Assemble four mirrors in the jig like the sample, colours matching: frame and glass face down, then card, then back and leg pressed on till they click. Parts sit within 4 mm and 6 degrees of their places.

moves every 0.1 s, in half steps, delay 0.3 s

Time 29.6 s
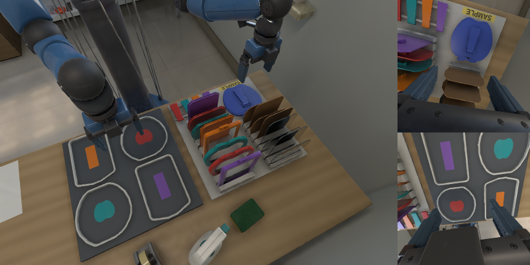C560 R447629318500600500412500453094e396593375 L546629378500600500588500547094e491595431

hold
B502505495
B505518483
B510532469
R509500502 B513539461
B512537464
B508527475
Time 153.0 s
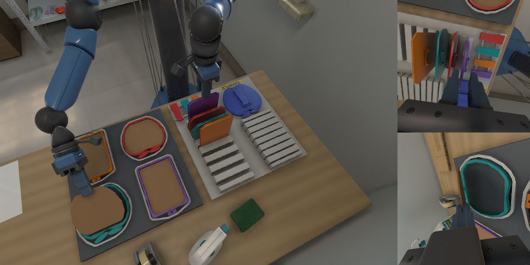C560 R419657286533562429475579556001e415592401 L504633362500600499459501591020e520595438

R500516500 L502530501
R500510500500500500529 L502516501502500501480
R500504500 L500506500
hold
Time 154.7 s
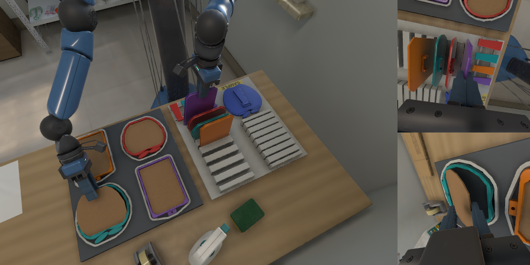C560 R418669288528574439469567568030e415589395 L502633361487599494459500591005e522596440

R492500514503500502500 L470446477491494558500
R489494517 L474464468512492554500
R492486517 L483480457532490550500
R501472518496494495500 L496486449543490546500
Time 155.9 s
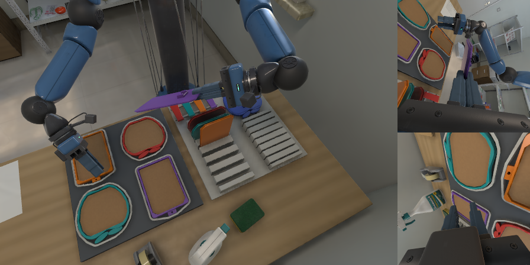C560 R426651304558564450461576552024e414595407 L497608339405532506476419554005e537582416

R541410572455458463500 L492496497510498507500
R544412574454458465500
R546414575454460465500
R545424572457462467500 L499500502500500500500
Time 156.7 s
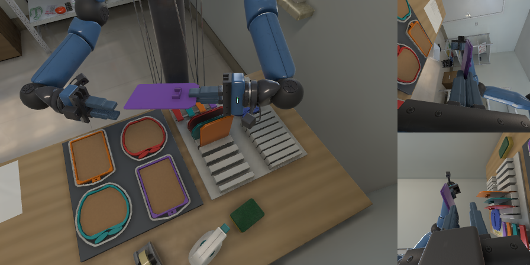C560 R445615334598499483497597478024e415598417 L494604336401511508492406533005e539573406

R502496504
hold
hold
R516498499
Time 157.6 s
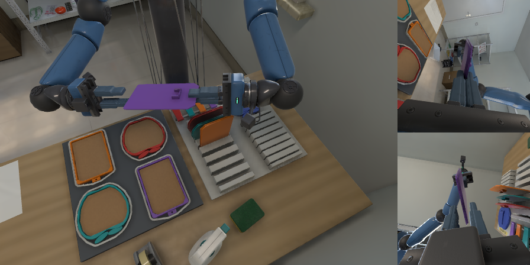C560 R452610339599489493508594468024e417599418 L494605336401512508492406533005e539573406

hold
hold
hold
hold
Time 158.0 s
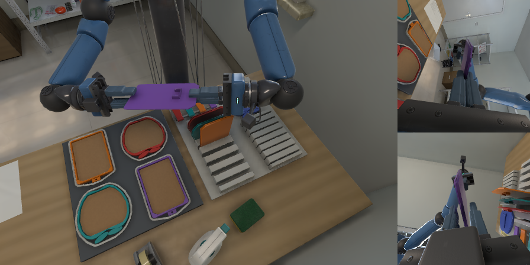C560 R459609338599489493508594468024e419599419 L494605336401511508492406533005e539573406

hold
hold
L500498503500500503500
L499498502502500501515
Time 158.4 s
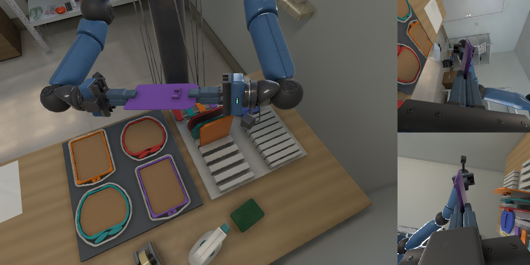C560 R459609338599488493509594468005e419599419 L494605336401512507491406533005e539573406

L500498500
hold
L502498501499500502500
L502500501
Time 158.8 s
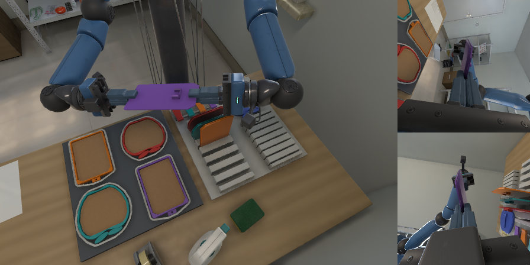C560 R459609338599489493509594468005e419599419 L494605336401512507491406532005e539574407

R491502498500502503500 L512502501498502499500
R483508492505506506500 L520504500496504492500
R488518476516514515500 L522514501489508479500
R500528460527522523500 L519526505480514467500
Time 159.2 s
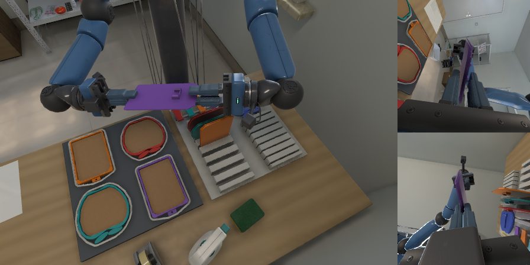C560 R459609338599489493508594468005e419599419 L494605336401512508492406532020e539573406

R514538448535530529500 L515536507474520455500
R525548441539536535500 L511542506471524445500
R526556439542542534500 L515542504471524443500
R525560441539546532500 L520542503471524443500
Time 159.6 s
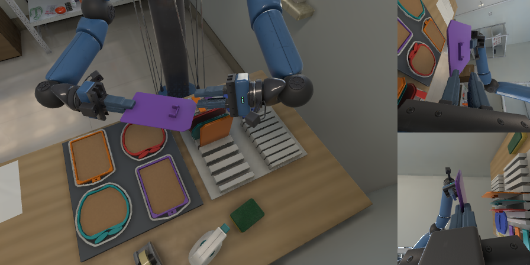C560 R458614332598505480492598483005e419599420 L499609336406531513477413544020e540572405

R521560446535550529500 L526540502474524442500
R516562452531554529500 L530538503475522441500
R510566457523558525500 L532538504475522441500
R504566465517560521500 L532538504478524440500
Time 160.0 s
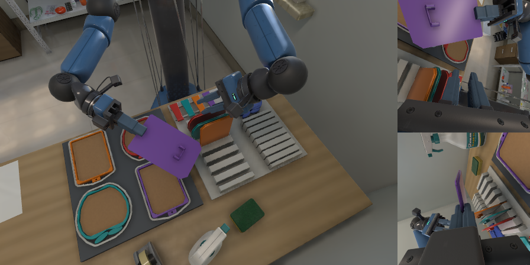C560 R463627318582537457468593520005e422600423 L503619337431571517456441567020e535574406

R498562476509556517500 L532536507478524443500
R494554485505546514500 L530532507478524446500
R495536494501530508500 L522526507484518458500
R497520498499516504500 L514516505491512473500
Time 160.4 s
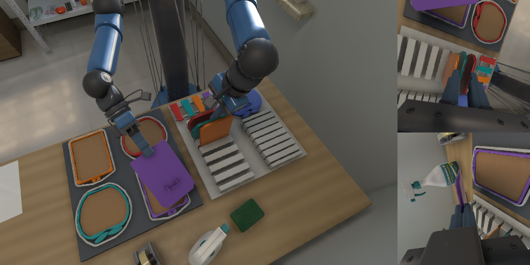C560 R465641309550558436468581549005e426601426 L510627337472595510451477584020e528578411

L508510503495508486500
hold
L502500501
hold
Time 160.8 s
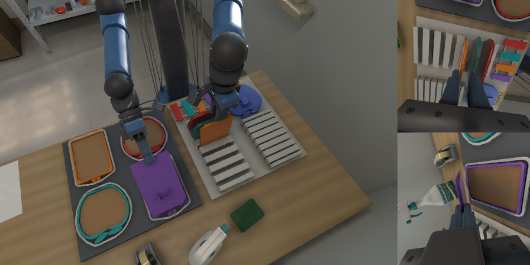C560 R464648308533561428474579556005e427601427 L514632339499600501458499591020e522584417

hold
hold
R499500502 L499500502
R498500503 L499500502
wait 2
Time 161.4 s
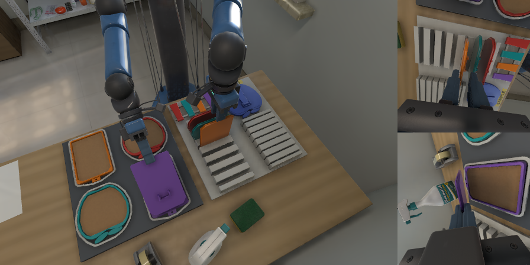C560 R464648308533561428474579556005e427601427 L514632339500600500459500591020e522584418

hold
R502504501 L500514500
R502510501 L500530500
R501514498 L500540500
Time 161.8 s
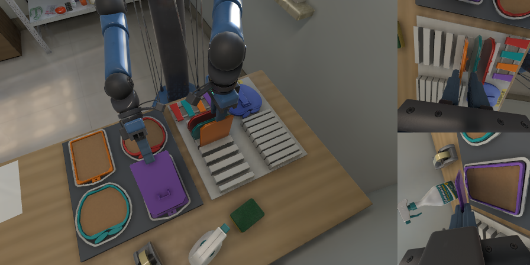C560 R463648308533561428474579556005e427601428 L514632339500600500459500591020e522584418

R501516498 L500542500
R500516500503500500500 L500532500
R500510500501500498531 L500516500498498499480
R500504500500500500500 L499506502
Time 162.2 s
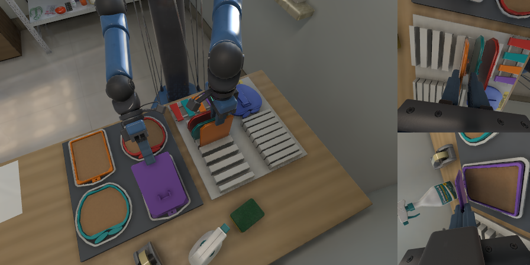C560 R464650308533561428474579556005e427601427 L514639339500600501459499591020e522584418

hold
hold
hold
hold
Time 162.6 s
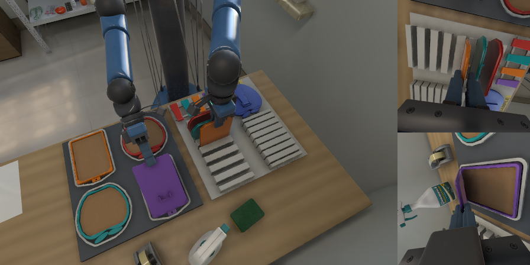C560 R464653308533562429475579556005e427601426 L514643339500600500458500591006e522585418

hold
hold
R499502502 L502496501
R497512508506502502500 L502488501
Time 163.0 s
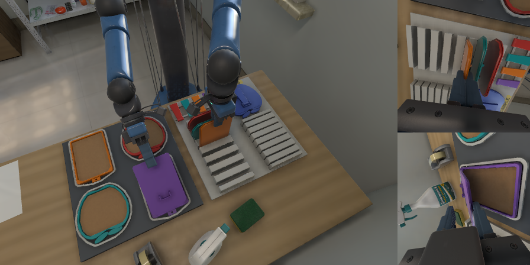C560 R464653308533562429474579556036e428601426 L514643339501600500458501591005e522585419

R495526514511502506500 L500478500502500501500
R493542515517500508500 L499466502
R492554517520500510500 L499460502500500503500
R492554517522500511500 L496466499497500508500
R493552515521500509500 L492472497495500514500
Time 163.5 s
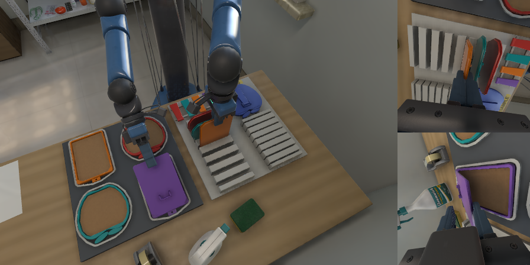C560 R463656309531565431473576560036e428601426 L514640339500600500458500591005e522585418

R496542509517500508500 L488482496490500523500
R497530508512500507500 L485490493487500530500
R498518509508500503500 L485496493485500533500
R497510510504500501500 L483496492483500535500
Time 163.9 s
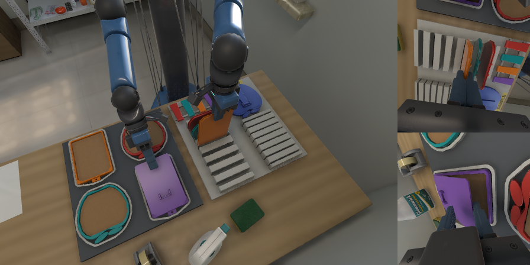C560 R462668312526577442468563571036e429600421 L513633339495600498459500591005e523585419

R492504514 L483496492483500535500
R491498516 L483494492483500535500
R492492517 L482492491485498533500
R492484517 L481488485488496536500
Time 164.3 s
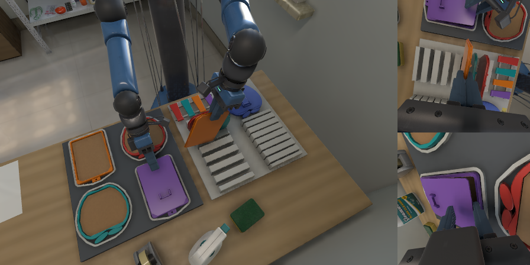C560 R461673314524582448466557575036e430599419 L510631337470595487459500591005e527588424

R489472514500494497500 L478480473497490540500
R483458509500488493488 L476470462506482545500
R471450505498478486500 L481460465520482546500
R460444502495466476500 L487454480535486547500
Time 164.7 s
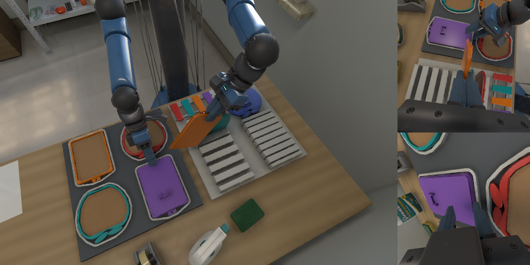C560 R459671318524582448466557575036e428600423 L506630334447581476458498591005e531591428

R457436507489458469500 L498454506543494546500
R459426514481454465500 L504458531549502545500
R469418521474454462500 L500458540552506544500
R475412526466456462500 L488458539550506543500
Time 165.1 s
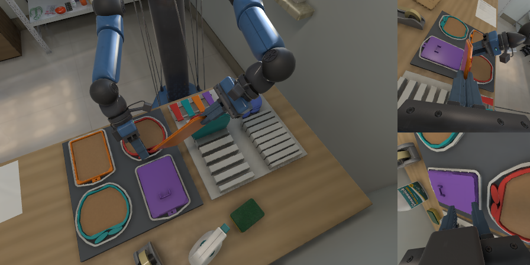C560 R453660320541578452461562568024e425601426 L502622328424562479452469582005e535585419

R481410528461458462500 L477458527551502542500
R489410532458460463500 L467460513551500539500
R496412535455462463500 L467466500541498529500
R502416537452464464500 L474476495530496520500
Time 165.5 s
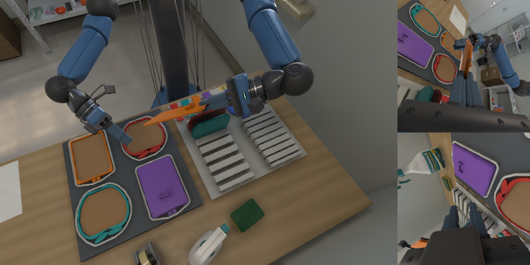C560 R445643324575553459463584539024e420601425 L501612335407537501471427562005e540579412

R514420538454466465500 L487488497517496511500
R522428540455468466500 L496496499506498505500
R526442535463472472500
R523458525473480479500
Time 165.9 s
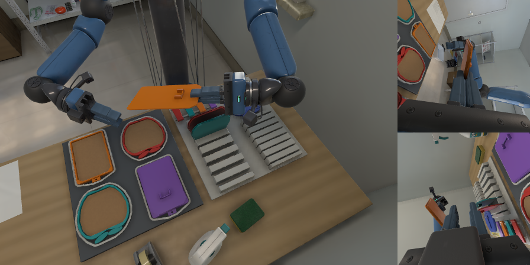C560 R444623331594517472482598498024e417600422 L494605336401513507490407535005e539574407

R515478514487488487500
R504494505
hold
R498500499500500500500
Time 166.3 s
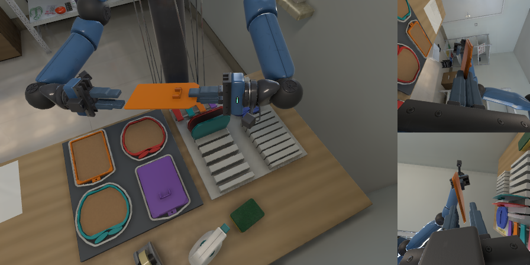C560 R449610339599491490506595469024e416599418 L494605336401511507492406532005e539574407

R500500500
R504500501
R516498499
R530496497
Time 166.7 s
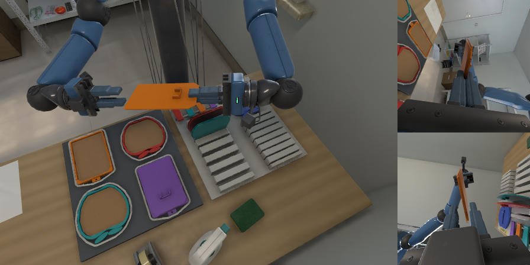C560 R449610339599489492508594468024e416599418 L494605336401511507492406532005e539574407

R540494498
R542494497
R531496499
R514498501500500500476
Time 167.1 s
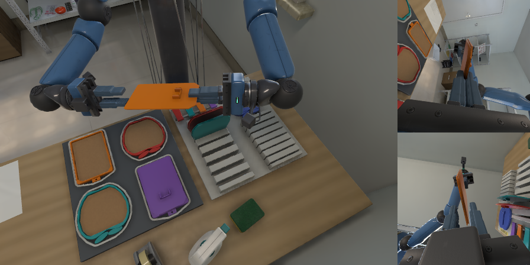C560 R452609339599489493508594468024e417599418 L494605336401511507492406532005e539574407

R504500501
hold
hold
hold
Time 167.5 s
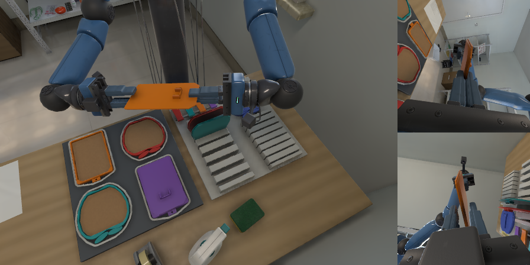C560 R459608338599489493508594468024e419599419 L494605336401511507492406532005e539574407

hold
L500498503500500500515
hold
hold
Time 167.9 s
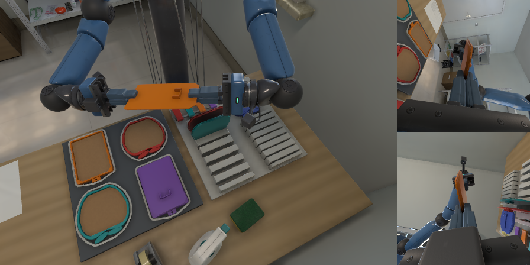C560 R459608338599489493508594468005e419599419 L494605336401511507491406532005e539574407

L500500500
L500500500
hold
R497500500 L502500501
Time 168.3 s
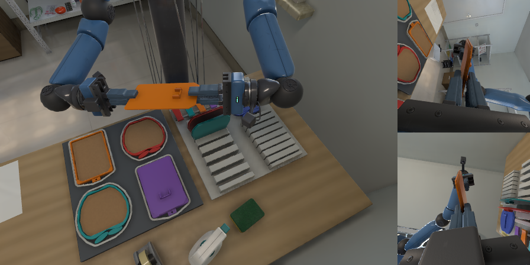C560 R459609338599489493508594468005e419599419 L494605336401512507491406532020e539575408

R484504501502502501500 L512502501498502496500
R468510499504506505500 L522506504496504492500
R448524493513516513500 L523522510490510480500
R431540485525528519500 L518540516482516464500
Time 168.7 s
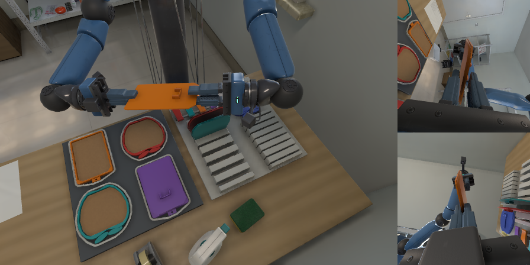C560 R459609338599489493508594468005e419599419 L494605336401511507491406532020e539574407

R422552481532538524500 L510552523476520452500
R417560480537544528500 L505560526474524445500
R413562482538548529500 L505560526472526444500
R412562483537552528500 L507558523472526444500
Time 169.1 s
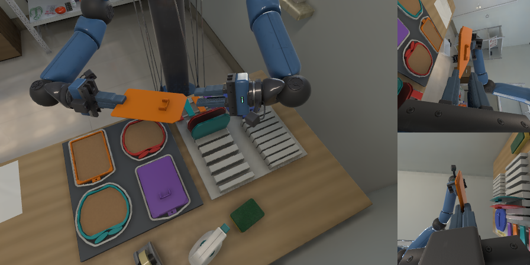C560 R448614336598499480496598478005e417600422 L498610338405528512479411541020e540574407

R410560486535552527500 L510556523474526442500
R406558491535552527500 L513554523474524442500
R401558498533554525500 L515552524474524442500
R404554504531554526500 L515550527474526442500
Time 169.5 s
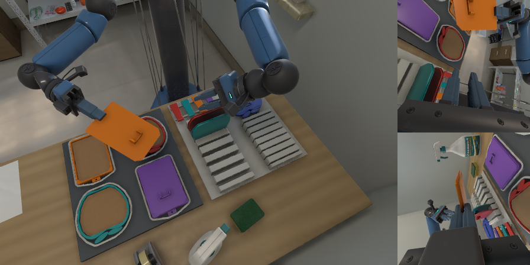C560 R429628332582529451474596512005e419601431 L500623343428567518457436563020e534579412

R414544507526548522500 L520548530475526443500
R431534508518538519500 L521544531479522449500
R458522506510524513500 L519532525483518459500
R482508504504512505500 L514520518488512473500
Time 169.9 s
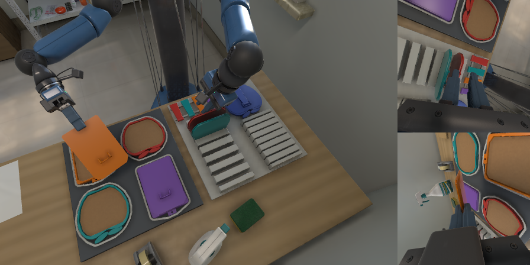C560 R408641332550557435469582547005e422602437 L503635348467594511450473582020e526587421

R494502501502504501500 L508510509495506486500
hold
R501500498 L500500500500500500500
hold
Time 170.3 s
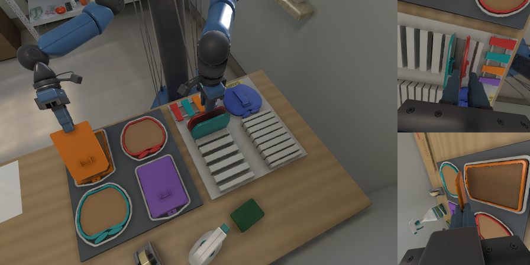C560 R397646333531566432472575560005e423602440 L507642354498600500458499591020e521593432

hold
R500504500 L499514502
R500510500 L500530500
R500514500 L500536500
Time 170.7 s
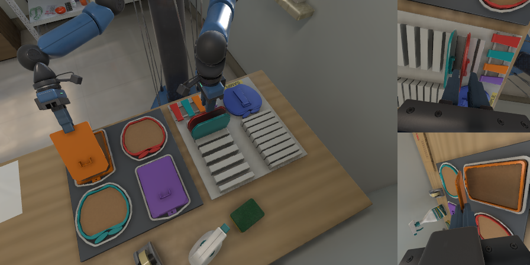C560 R397646333531567432472574561005e423602440 L507642354500600500459500591020e521593433

R500516500 L500534500
R500516500 L500524500
R502510501500500500531 L500512500500500500480
R502504501
